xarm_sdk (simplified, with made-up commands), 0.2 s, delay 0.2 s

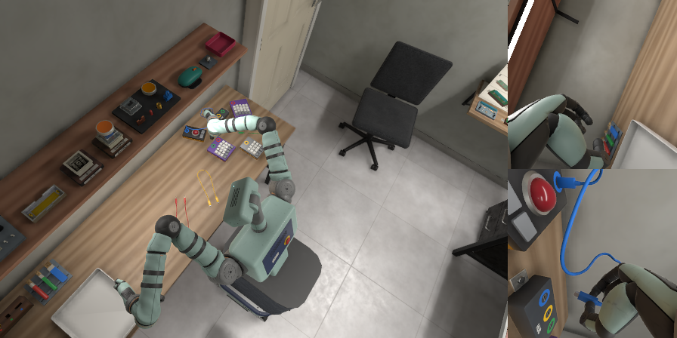R 708 -437 98, 9 -77 -63, 99 -1 15, 0, tips 14 31 90, 16 45 92, 5 38 52. L 394 512 242, 38 24 -89, -92 23 -33, 14, tips 14 -21 90, 14 -58 91, 5 -36 62. Base. Camera 36 417 1533, 18 -44 -88, -82 -57 12
right.set_servo_cartesian([708.4, -437.5, 97.6, 166.2, 49.5, 78.9])
right.set_gripper_position(0)
right.move_thumb(13.5, 30.6, 90.0)
right.move_index(15.7, 44.8, 92.0)
right.move_middle(5.2, 38.1, 52.1)
left.set_servo_cartesian([393.5, 511.8, 242.2, -159.9, 18.2, -97.8])
left.set_gripper_position(150)
left.move_thumb(13.9, -20.5, 90.3)
left.move_index(14.2, -58.3, 91.3)
left.move_middle(5.5, -36.4, 62.1)
base.move(0.0, 0.0, 0.0)

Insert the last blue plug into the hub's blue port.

right.set_servo_cartesian([707.2, -458.4, 78.0, 168.1, 53.8, 81.4])
right.set_gripper_position(3)
right.move_thumb(15.5, 37.6, 87.0)
right.move_index(17.7, 37.8, 88.0)
right.move_middle(5.2, 38.2, 52.0)
left.set_servo_cartesian([393.7, 511.9, 242.2, -160.0, 18.2, -97.8])
left.set_gripper_position(149)
left.move_thumb(13.7, -20.5, 90.3)
left.move_index(14.1, -58.0, 91.1)
left.move_middle(5.5, -36.4, 62.2)
base.move(0.0, 0.1, 0.0)
